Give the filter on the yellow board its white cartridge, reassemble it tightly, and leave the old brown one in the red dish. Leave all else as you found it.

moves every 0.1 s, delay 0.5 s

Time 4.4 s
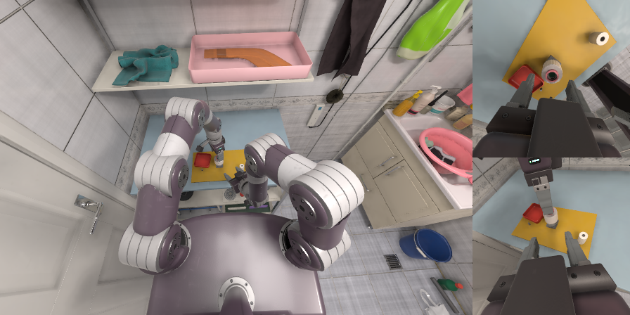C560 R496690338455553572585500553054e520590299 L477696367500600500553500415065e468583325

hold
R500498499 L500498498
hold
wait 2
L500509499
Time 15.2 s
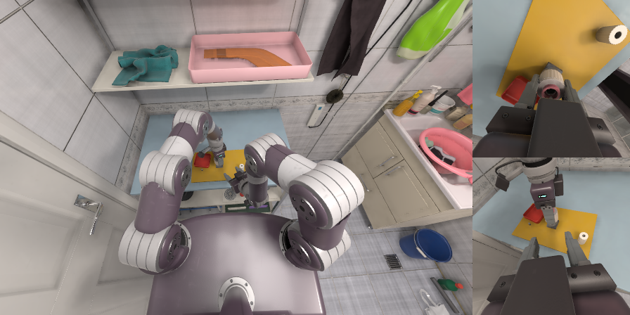C560 R496690337455553572585500553054e520590299 L478709367500600500562500421048e469595327

L499499498499446500500
L500499498499446500500
L500499498499446501500
L500499498499446501500
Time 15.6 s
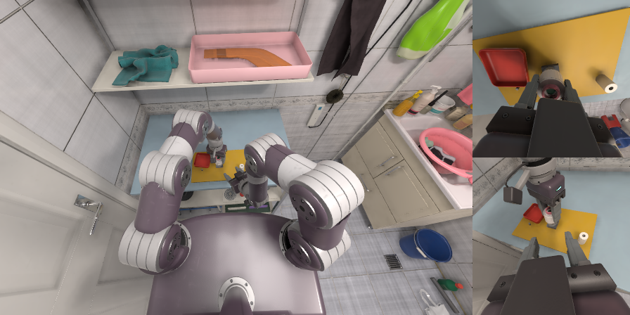C560 R496690337455553572585500553054e520590299 L478709367500600501600500492048e469595327

L500499498500445500500
L500499498500445500500
L500499498499446500500
L500499499499446500500
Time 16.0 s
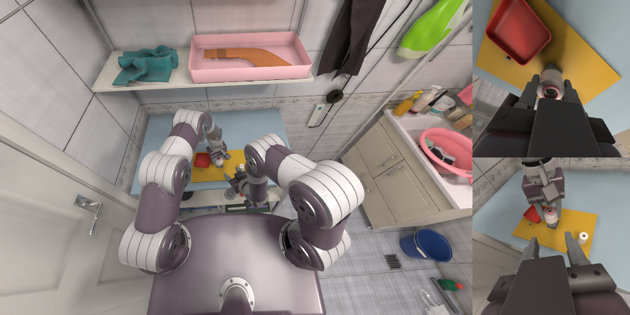C560 R496690337455553572585500553054e520590299 L478709367501600500581499559048e469595327

L500499498500446500500
L500499498500446501500
L500499498499451501500
L500499499499459500500
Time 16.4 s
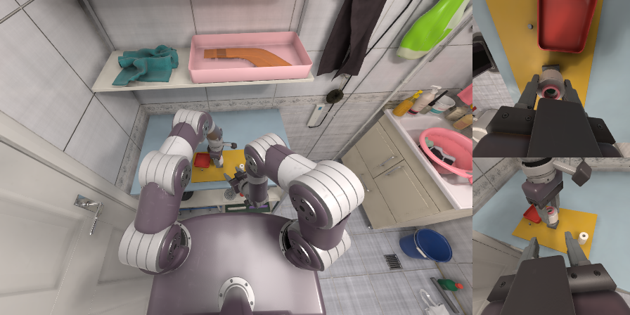C560 R496690337455553572585500553054e520590299 L478709367500600501511499599048e469595327

L500499499500472500500
hold
L500499498500497500500
hold
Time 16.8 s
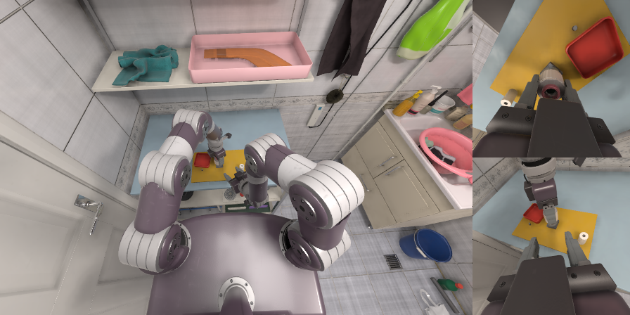C560 R496690337455553572585500553054e520590299 L478709367500600500428500569048e469595327

hold
L500499499500501500516
hold
L500499499
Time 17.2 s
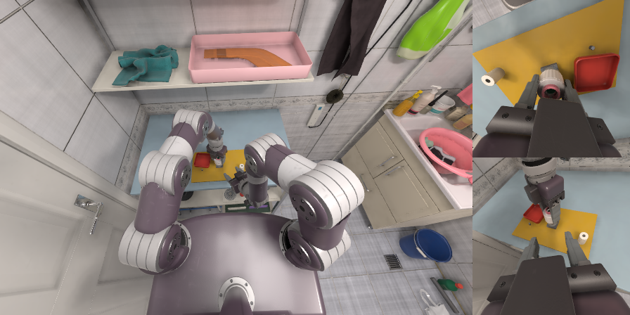C560 R496690337455553572585500553054e520590299 L478709367500600500409500542048e469595327

hold
L500499499500511500500
L500499499500531500500
L500499499500546500500
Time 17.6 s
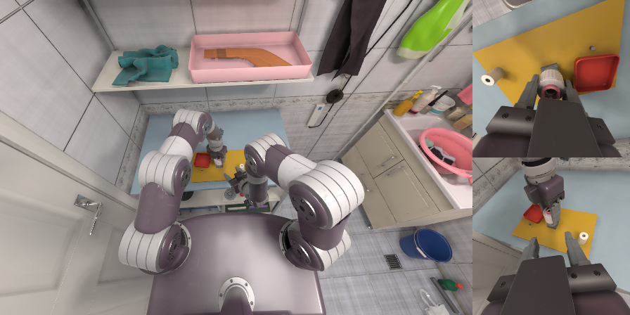C560 R496690337455553572585500553054e520590299 L478709367500600500409500542064e469595327

L500499499500552500500
L500499499500553500500
L500499499500553500500
L500499499500553500500
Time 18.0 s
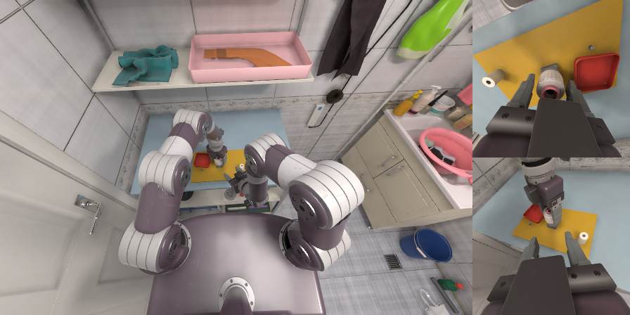C560 R496690338455553572585500553054e520590299 L478709367500600500412500548064e469595327

L500499499500553499500
L500499500500553499500
L500499500500553500500
L500499499500553500500
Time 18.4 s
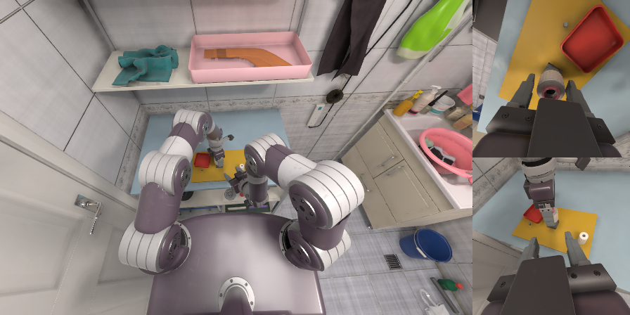C560 R496690338455553572585500553054e520590299 L478709367500600500478500597064e469595327

L501499499500553500500
L500499499500553500500
L500499499500553499500
L500499499500553499500
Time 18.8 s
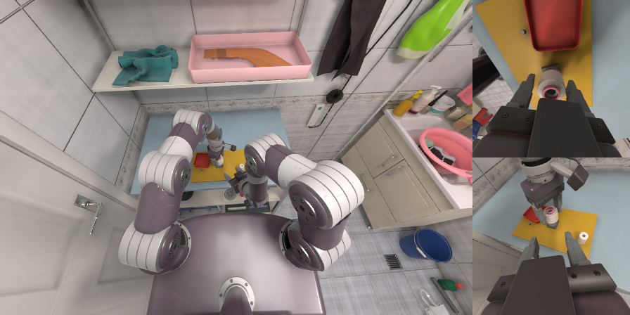C560 R496690338455553572585500553054e520590299 L478709367500600500555500583064e469595327

L500499499500554500500
L500499499501554500500
L500499499500553500500
L500499499500553500500
